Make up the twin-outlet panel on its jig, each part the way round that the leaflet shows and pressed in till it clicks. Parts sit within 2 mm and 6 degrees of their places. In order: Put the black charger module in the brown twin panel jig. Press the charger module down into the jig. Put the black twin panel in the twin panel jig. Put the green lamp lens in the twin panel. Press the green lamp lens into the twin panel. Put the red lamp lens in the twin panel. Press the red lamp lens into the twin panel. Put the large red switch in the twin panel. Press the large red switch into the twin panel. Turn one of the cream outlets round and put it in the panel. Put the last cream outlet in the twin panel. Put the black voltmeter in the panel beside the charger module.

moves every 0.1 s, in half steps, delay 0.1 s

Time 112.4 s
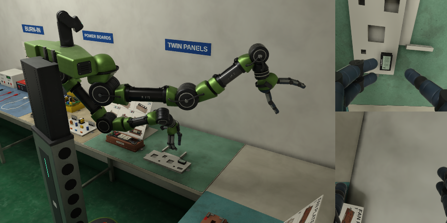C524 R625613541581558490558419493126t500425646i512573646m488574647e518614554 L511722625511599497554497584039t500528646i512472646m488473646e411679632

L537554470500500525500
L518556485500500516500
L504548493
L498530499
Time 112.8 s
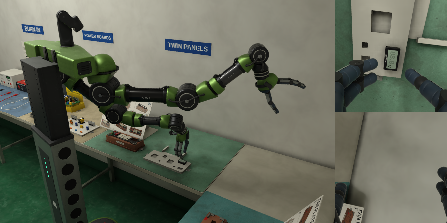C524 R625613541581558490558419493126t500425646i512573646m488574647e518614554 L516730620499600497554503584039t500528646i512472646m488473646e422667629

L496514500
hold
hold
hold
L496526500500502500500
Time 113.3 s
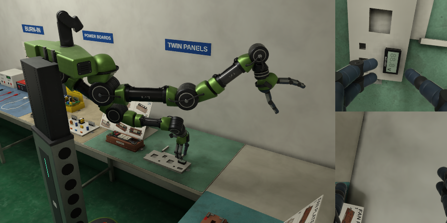C524 R625613541581558490558419493126t500425646i512573646m488574647e518614554 L516733620499600497554503584039t500528646i512472646m488473646e423665628

L495550502500504500500
L493552501
L495536502
L496516500500502500500
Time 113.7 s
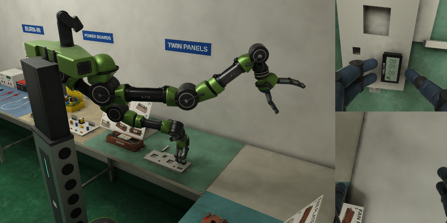C524 R625613541581558490558419493126t500425646i512573646m488574647e518614554 L516741620498600497555503583039t500528646i512472646m488472646e425663628

hold
hold
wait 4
L493496501
hold
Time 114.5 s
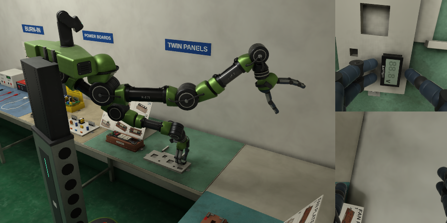C524 R625613541581558490558419493126t500425646i512573646m488574647e518614554 L516742620498600497556503583039t500528646i512472646m488472646e426662628

hold
hold
L495496502t500495500i500504500m500504500
Lt500488500i500512500m500512500
Lt500488500
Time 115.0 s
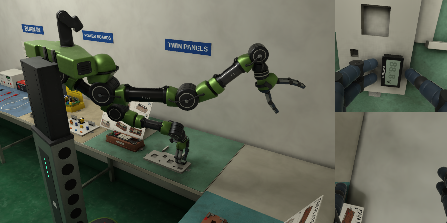C524 R625613541581558490558419493126t500425646i512573646m488574647e518614554 L516742620498600497556503583035t500526646i512474646m488474646e425663628

Lt500498500i500501500m500501500
Lt500494497i500503498m500503498
Lt500489495i500507497m500507497
L496496500t500486494i500510496m500511496
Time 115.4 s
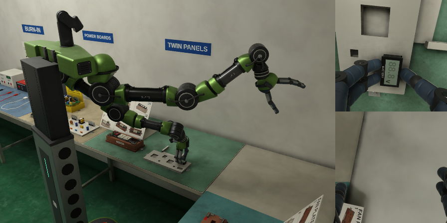C524 R625613541581558490558419493126t500425646i512573646m488574647e518614554 L516742620498600497556504583026t500521645i512478646m488478647e425663628

L496482500i500510497
L496466500501500498500i500512497m500512497
L492436502500500496500t500488496
L488414505499500490500
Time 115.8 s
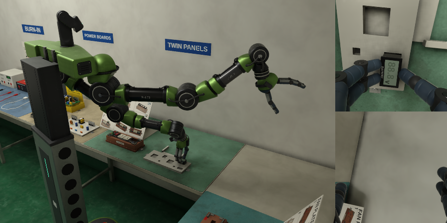C524 R625613541581558490558419493126t500425646i512573646m488574647e518614554 L516738620498600497556503583024t500519644i512479646m488479646e424664628

L474408515499500481500
L456416526499500472500
L439432537500498466500
L423448549499498461500
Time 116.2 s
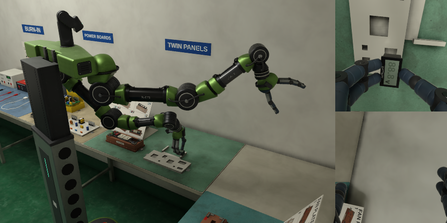C524 R625613541581558490558419493126t500425646i512573646m488574647e518614554 L512724623510599496556497583024t500520645i512479647m488479647e414676631

L410466556501498457500
L401482565502500455500
L395492568504498455500
L389498574507498458500
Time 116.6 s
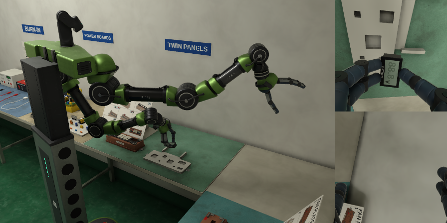C524 R625613541581558490558419493126t500425646i512573646m488574647e518614554 L496718635538592496552482583024t500520645i512479647m488479647e385697639

L384500576508498468500
L383500577510498482500
L385500578509498500500
L387500578508498515500
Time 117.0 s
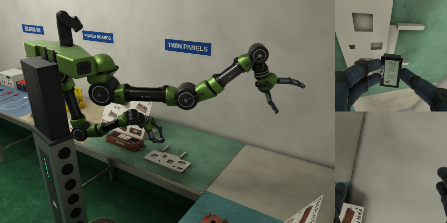C524 R625613541581558490558419493126t500425646i512573646m488574647e518614554 L477718648550587501548471583024t500520645i512479647m488479647e360703645

L393498576505498528500
L397498572502498538500
L403498570499498543500
L406500567497500546500
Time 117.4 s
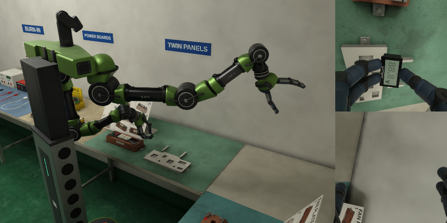C524 R625613541581558490558419493126t500425646i512573646m488574647e518614554 L459718661533594503552479583024t500520645i512479647m488479647e352704647

L406504567495500547500
L405512566490502547500
L412524561490500540500
L430540549490500531500
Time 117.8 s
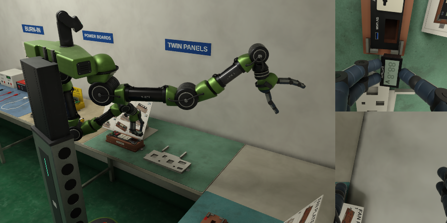C524 R625613541581558490558419493126t500425646i512573646m488574647e518614554 L443720673507600499556497583024t500520645i512479647m488479647e353704647

L455546532494500519500
L475544516
L490532506500500504500
hold
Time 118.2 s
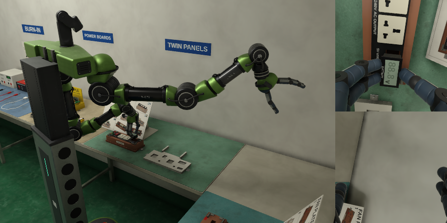C524 R625613541581558490558419493126t500425646i512573646m488574647e518614554 L438727677498600496556504583024t500520645i512479647m488479647e350704647

hold
hold
hold
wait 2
L498500499t500489497i500512496m500512496
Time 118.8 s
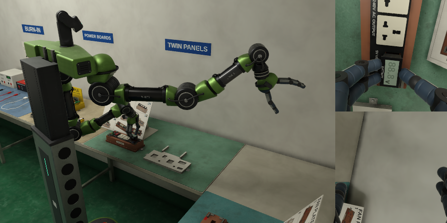C524 R625613541581558490558419493126t500425646i512573646m488574647e518614554 L438728677498600497556504583024t500520645i512479647m488479647e350704647

L500502500
hold
L498500499
hold
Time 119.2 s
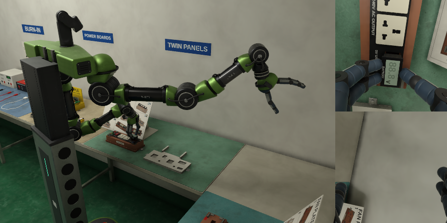C524 R625613541581558490558419493126t500425646i512573646m488574647e518614554 L438729677498600497556504583024t500521645i512480646m488480646e350704647

hold
L497500501
L498504499
L498508499
L498510499
L497512501501500498500
